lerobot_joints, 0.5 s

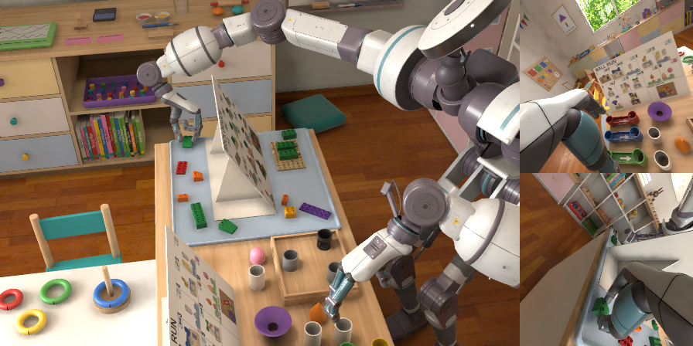R joints -46 111 46 54 -38 100 1, 591 -712 42, 23 34 -91, -82 57 0, 11, tips 22 36 153, 24 82 154, 9 53 89. L joints 105 70 -58 126 65 -84 53, 661 298 272, 0 0 -100, -100 0 0, 119, tips 22 14 152, 30 -130 154, 6 -130 154. Torso joints 364. Camera 1243 889 1255, -40 -67 -63, -85 52 -2
{"right_j1.pos": -46.3, "right_j2.pos": 110.5, "right_j3.pos": 45.5, "right_j4.pos": 54.2, "right_j5.pos": -38.3, "right_j6.pos": 100.1, "right_j7.pos": 0.7, "right_grip.pos": 10, "right_thumb_x.pos": 21.6, "right_thumb_y.pos": 35.8, "right_thumb_z.pos": 152.5, "right_index_x.pos": 23.7, "right_index_y.pos": 81.8, "right_index_z.pos": 154.2, "right_middle_x.pos": 8.7, "right_middle_y.pos": 53.3, "right_middle_z.pos": 89.5, "left_j1.pos": 105.3, "left_j2.pos": 69.7, "left_j3.pos": -58.2, "left_j4.pos": 126.4, "left_j5.pos": 64.8, "left_j6.pos": -84.0, "left_j7.pos": 52.8, "left_grip.pos": 100, "left_thumb_x.pos": 21.5, "left_thumb_y.pos": 13.5, "left_thumb_z.pos": 151.9, "left_index_x.pos": 29.9, "left_index_y.pos": -129.7, "left_index_z.pos": 153.6, "left_middle_x.pos": 5.8, "left_middle_y.pos": -130.2, "left_middle_z.pos": 154.5, "t1.pos": 363.6}

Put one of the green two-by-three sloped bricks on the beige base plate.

{"right_j1.pos": -32.0, "right_j2.pos": 95.7, "right_j3.pos": 43.2, "right_j4.pos": 69.4, "right_j5.pos": -50.1, "right_j6.pos": 102.9, "right_j7.pos": 6.7, "right_grip.pos": 0, "right_thumb_x.pos": 23.3, "right_thumb_y.pos": 51.2, "right_thumb_z.pos": 148.4, "right_index_x.pos": 25.9, "right_index_y.pos": 66.6, "right_index_z.pos": 149.6, "right_middle_x.pos": 8.8, "right_middle_y.pos": 53.6, "right_middle_z.pos": 83.0, "left_j1.pos": 105.3, "left_j2.pos": 69.7, "left_j3.pos": -58.2, "left_j4.pos": 126.3, "left_j5.pos": 64.8, "left_j6.pos": -84.0, "left_j7.pos": 52.8, "left_grip.pos": 100, "left_thumb_x.pos": 21.5, "left_thumb_y.pos": 13.5, "left_thumb_z.pos": 151.9, "left_index_x.pos": 29.9, "left_index_y.pos": -129.7, "left_index_z.pos": 153.6, "left_middle_x.pos": 5.8, "left_middle_y.pos": -130.2, "left_middle_z.pos": 154.5, "t1.pos": 363.6}
